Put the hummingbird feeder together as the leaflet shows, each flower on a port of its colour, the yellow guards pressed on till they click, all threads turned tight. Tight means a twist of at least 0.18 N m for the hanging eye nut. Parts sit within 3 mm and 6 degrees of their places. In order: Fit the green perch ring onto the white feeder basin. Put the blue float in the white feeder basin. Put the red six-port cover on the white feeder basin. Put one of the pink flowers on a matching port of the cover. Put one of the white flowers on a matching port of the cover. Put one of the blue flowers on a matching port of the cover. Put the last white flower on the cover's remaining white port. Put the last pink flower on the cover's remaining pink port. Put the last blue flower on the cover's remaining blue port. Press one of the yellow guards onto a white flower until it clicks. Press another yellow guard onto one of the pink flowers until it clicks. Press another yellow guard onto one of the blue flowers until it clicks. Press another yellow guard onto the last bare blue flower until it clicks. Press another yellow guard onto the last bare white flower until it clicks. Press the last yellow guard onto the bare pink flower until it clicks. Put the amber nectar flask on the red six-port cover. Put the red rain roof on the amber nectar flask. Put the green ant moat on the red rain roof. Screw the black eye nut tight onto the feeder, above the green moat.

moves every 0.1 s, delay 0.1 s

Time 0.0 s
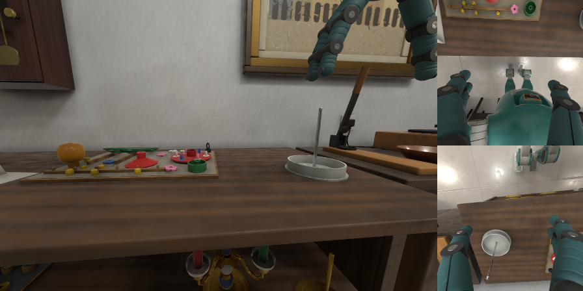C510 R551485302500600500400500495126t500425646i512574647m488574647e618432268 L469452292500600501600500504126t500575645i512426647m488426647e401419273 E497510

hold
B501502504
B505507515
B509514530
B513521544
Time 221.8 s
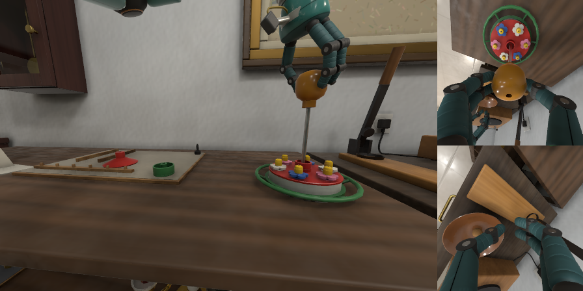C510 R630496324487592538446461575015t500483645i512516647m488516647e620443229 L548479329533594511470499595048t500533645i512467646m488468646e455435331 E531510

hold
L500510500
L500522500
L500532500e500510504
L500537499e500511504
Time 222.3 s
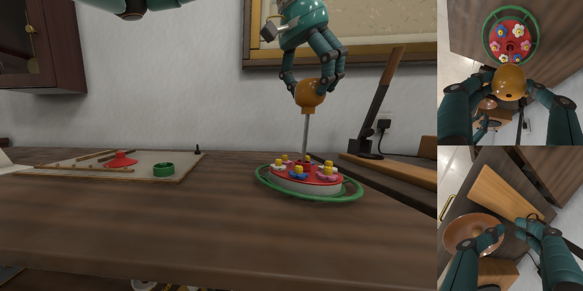C509 R630496324487592538446461575015t500483645i512516647m488516647e620443229 L548484329533594511470499595048t500533645i512467646m488468646e455437332 E531510

L500539499
L500538500
L500532500
L499525499
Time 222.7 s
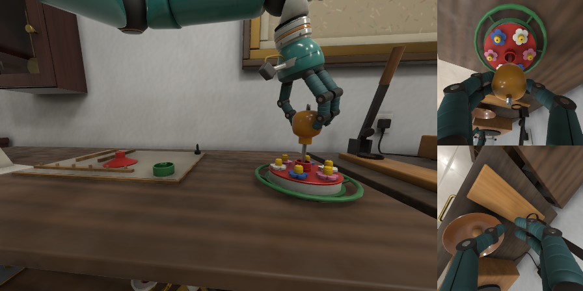C510 R630495324487592538446461575015t500483645i512516647m488516647e620443229 L548500329533594511470499595048t500533645i512467646m488468646e455443334 E531510

L500518499
L500513499
L500509499
L500506500
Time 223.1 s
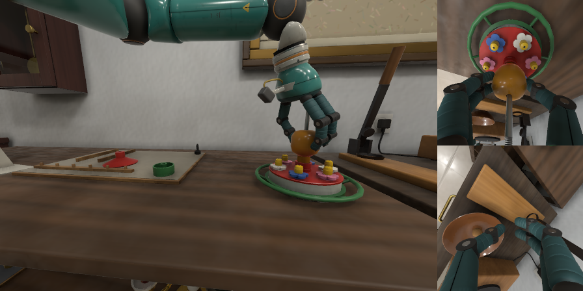C510 R630495324487592538446461575015t500483645i512516647m488516647e620443229 L548509329533594511470499595048t500533645i512467646m488468646e455447335 E531510

L500504500
L500503500
hold
hold
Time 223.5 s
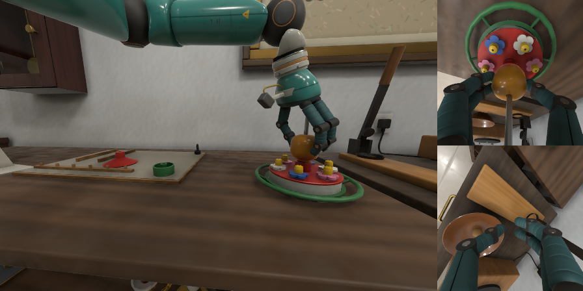C510 R630495324487592538446461575015t500483645i512516647m488516647e620443229 L548511329533594511470499595048t500533645i512467646m488468646e455448335 E531510

hold
Lt500493499i500506499m500505499
Lt500499500i500501500m500501500
Lt500501500i500498500m500498500
Lt500502500i500497500m500497500
Lt500503500i500496500m500496500
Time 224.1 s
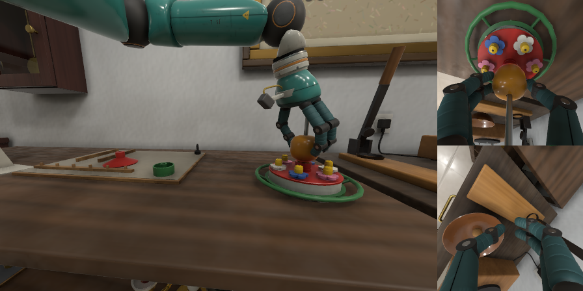C510 R630495324487592538446461575015t500483645i512516647m488516647e620443229 L548511329533594511470499595051t500535645i512466646m488466646e455448335 E531510

Lt500507500i500493500m500493500
Lt500507500i500495500
Lt500505500
hold
